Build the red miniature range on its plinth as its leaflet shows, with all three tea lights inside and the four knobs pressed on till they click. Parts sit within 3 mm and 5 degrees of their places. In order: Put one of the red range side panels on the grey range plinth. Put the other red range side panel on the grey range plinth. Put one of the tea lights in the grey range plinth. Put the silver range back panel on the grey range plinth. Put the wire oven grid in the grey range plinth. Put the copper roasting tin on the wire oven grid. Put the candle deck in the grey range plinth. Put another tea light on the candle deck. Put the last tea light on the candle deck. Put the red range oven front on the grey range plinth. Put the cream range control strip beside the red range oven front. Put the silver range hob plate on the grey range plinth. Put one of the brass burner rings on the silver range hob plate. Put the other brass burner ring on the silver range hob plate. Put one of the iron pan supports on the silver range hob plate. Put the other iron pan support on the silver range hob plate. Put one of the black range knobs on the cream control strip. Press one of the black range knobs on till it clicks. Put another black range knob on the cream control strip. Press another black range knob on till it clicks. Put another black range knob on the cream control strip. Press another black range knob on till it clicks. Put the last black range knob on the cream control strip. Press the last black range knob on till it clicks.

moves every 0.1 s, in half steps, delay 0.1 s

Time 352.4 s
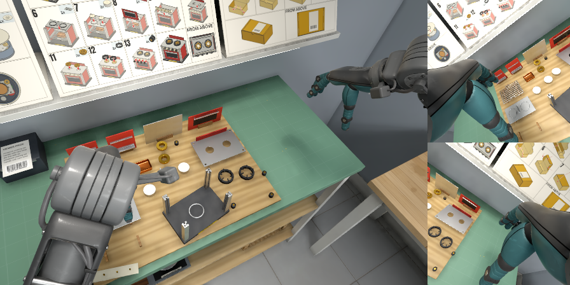C552 R578610366500600501454499589096t515488623i521606624m504606625r487607622e663611321 L467617311501600500546500411096t515512623i521394624m504394625r487393622e453622220

hold
E497490
E491465
E482431
E475402
E471388
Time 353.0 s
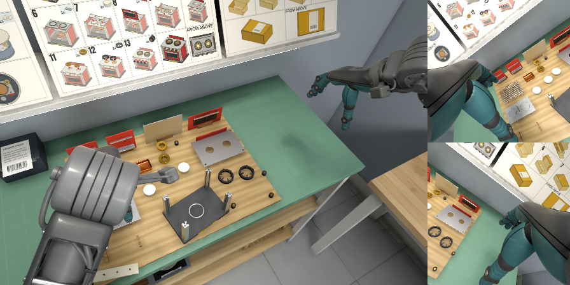C552 R578609366500600501454499589096t515488623i521606624m504606625r487607622e663611321 L467617311501600500546500411096t515512623i521394624m504394625r487393622e453622220

E473395
E479421
hold
hold
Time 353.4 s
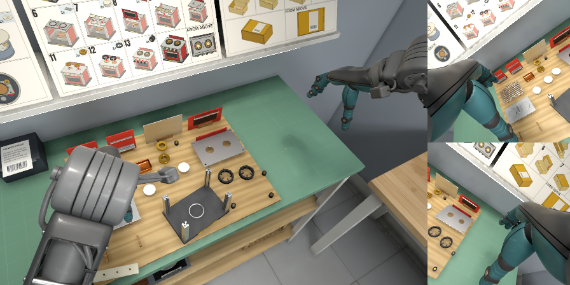C552 R578609366500600501454499589096t515488623i521606624m504606625r487607622e663611321 L467617311501600500546500411096t515512623i521394624m504394625r487393622e453622220

hold
hold
hold
hold
hold
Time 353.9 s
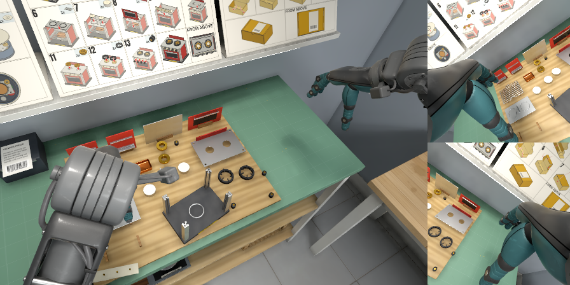C552 R578610366500600501454499589096t515488623i521606624m504606625r487607622e663611321 L467617311501600500546500411096t515512623i521394624m504394625r487393622e453622220

R500496500 L500498500
R500488500e500488500 L500488500e500488500
R500476500e500474500 L500474500e500474500
R500462500e500462500 L500460500e500462500
R500452500e497456501 L500452500e501456503
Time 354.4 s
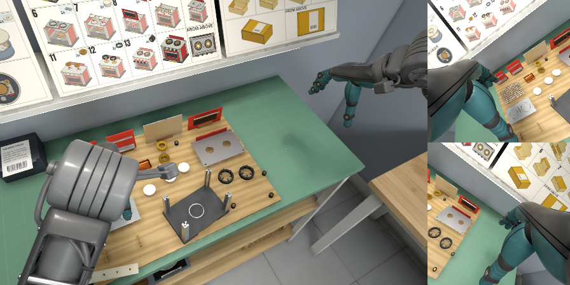C552 R578605366500600501454499589096t515488623i521606624m504606625r487607622e663606321 L467612311501600500546500411096t515512623i521394624m504394625r487393622e453617220

R500448500e494454501 L500448500e502454504
R500452500e497454501 L500452500e501454503
R500456500e500456500 L500458500e500458500
R500458500e500456500 L500460500e500458500
